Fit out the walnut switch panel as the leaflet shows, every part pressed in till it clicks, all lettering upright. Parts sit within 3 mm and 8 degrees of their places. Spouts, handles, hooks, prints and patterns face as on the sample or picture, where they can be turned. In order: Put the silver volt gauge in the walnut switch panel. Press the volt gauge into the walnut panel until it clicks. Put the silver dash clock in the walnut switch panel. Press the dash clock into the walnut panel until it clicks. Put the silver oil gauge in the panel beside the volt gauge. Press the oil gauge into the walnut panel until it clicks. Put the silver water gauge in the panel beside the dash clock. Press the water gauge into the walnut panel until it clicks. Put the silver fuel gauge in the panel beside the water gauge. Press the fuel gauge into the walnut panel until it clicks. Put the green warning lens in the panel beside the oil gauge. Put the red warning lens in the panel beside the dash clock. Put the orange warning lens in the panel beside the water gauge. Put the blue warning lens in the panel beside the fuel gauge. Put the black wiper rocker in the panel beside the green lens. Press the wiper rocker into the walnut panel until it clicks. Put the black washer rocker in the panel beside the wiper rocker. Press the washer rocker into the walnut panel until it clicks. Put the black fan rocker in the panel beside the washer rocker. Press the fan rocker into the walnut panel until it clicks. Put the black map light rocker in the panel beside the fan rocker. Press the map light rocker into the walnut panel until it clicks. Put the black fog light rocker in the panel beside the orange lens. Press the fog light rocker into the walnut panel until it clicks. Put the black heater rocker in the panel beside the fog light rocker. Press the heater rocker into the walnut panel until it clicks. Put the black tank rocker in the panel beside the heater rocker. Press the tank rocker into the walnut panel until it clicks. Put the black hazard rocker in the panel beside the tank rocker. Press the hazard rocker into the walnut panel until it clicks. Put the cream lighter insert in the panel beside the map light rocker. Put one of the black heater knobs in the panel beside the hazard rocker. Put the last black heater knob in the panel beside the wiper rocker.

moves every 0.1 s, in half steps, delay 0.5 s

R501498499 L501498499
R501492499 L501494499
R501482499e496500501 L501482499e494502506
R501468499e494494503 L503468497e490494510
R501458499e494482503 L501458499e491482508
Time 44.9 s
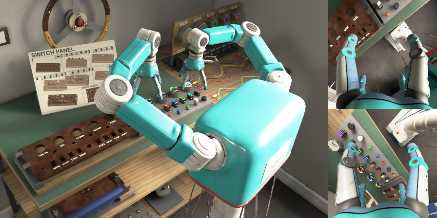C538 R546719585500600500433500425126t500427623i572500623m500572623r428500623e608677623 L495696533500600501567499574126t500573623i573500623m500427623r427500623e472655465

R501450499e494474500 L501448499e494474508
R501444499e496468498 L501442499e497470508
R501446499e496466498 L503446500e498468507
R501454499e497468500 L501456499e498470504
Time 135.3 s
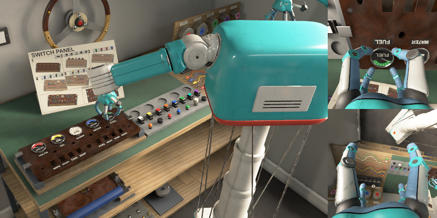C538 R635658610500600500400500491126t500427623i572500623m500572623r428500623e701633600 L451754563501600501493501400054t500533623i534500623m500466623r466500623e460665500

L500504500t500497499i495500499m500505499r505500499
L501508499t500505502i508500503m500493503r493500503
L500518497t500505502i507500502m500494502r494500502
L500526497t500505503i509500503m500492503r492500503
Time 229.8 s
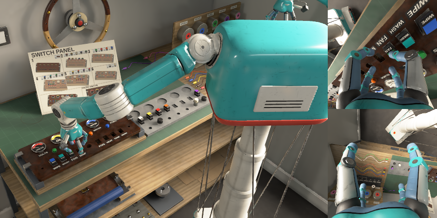C538 R636658610499600500400499491126t500427623i572500623m500572623r428500623e701633599 L426754506508599508425511435046t500528621i532500624m500469623r469500623e471663466

hold
Lt500513505
Lt500514505
Lt500515505
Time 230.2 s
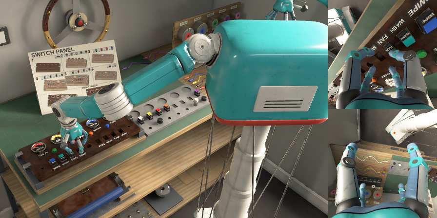C538 R636658610499600500400499491126t500427623i572500623m500572623r428500623e701633599 L426753507508599508425512435047t500529623i532500624m500469623r469500623e471662466

hold
L507534504t500505505i495500500m500505500r504500500
L506512503t500500503i494500500m500506500r505500500
L508490506t500499502i494500500m500506500r505500500
L521478519t500495500i495500499r505500500
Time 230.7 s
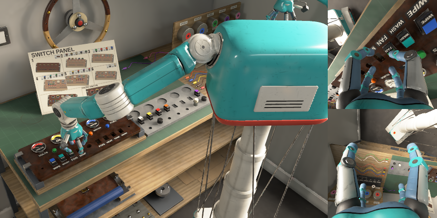C538 R636659610499600500400499491126t500427623i572500623m500572623r428500623e701633599 L426753506507599507425510435047t500528621i532500624m500469623r469500623e471663466

L534472533t500492497i490500496m500509496r509500497
L555478552500500500500t500485494i478500490m500521490r521500491
L569490567497500503500t500501500i500500501m500500501r500500501
L573498574497500503500t500504502i507500503m500493503
L576498577497500503500t500506503r490500504
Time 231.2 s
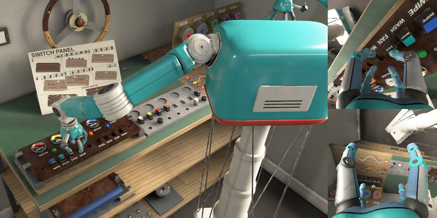C538 R634658610500600500400500491126t500427623i572500623m500572623r428500623e701633600 L427752508510599509425514435041t500529624i527500624m500474623r473500623e471661464

L576498577497500503500
L576498574497500503500
L574500573497500503500
L573500574497500503500
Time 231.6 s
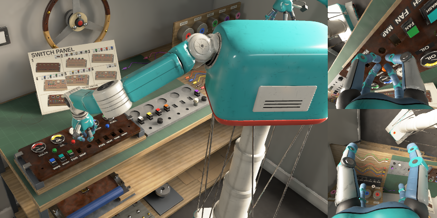C538 R635658610500600500400500491126t500427623i572500623m500572623r428500623e701633600 L438749518510599508425513435018t500518620i513500619m500487619r486500619e470658464

L572498576497500503500
L574498576498500504500
L574498576498500504500
L573500574497500503500
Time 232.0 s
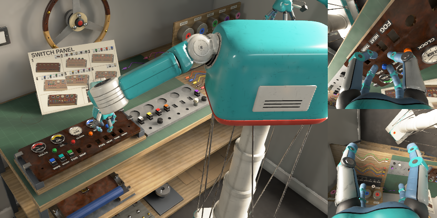C538 R635658610500600500400500491126t500427623i572500623m500572623r428500623e701633599 L454749535507600506425509435035t500524623i523500623m500476623r476500623e467661471

L570510574497500503500
L566524570497500503500
L547540547
L526550525499500501500
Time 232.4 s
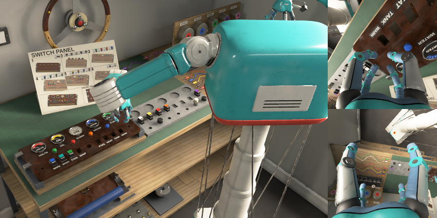C538 R635658610500600500400500491126t500427623i572500623m500572623r428500623e701633599 L470749552504600504424506435035t500524623i524500623m500476623r476500623e465669483

L510536507
L503514500
hold
hold
